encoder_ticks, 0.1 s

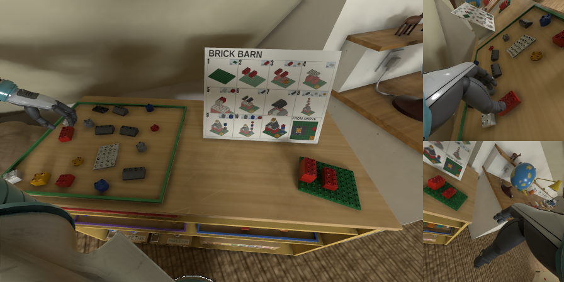R joints 19 82 26 138 77 -88 44, 455 -354 199, 0 0 -100, 100 0 0, 96, tips 15 -12 123, 21 106 124, 4 106 125. L joints 104 100 -102 42 140 -87 -103, 302 714 64, 1 -1 -100, -77 64 -1, 44, tips 15 -17 124, 21 -76 126, 4 -77 125. Torso joints 112. Base. Head 32 49. Camera 230 42 457, 56 35 -76, 53 -85 0
2267,2976,2348,3615,2928,1051,2543,96,15,-12,123,21,106,124,4,106,125,3236,3183,889,2522,3644,1055,872,44,15,-17,124,21,-76,126,4,-77,125,112,0,0,2048,2413,2606

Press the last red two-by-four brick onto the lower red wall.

2267,2976,2348,3615,2928,1051,2543,96,15,-12,123,21,106,124,4,106,125,3234,3160,860,2475,3667,1048,846,44,15,-17,124,21,-76,126,4,-77,125,112,0,0,2048,2412,2606
